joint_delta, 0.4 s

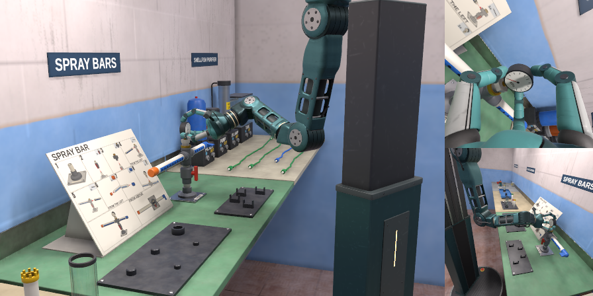R joints 1 5 108 59 -86 10, 550 165 252, 82 54 -18, 55 -67 50, 45, tips 0 -30 151, 28 16 152, -26 15 152. Torso joints 843. Base. Camera -782 1040 504, 77 -60 -20, -62 -79 -1

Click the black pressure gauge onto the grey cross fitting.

R500498490501506490485t500530485i462479476m538480476 B500500500
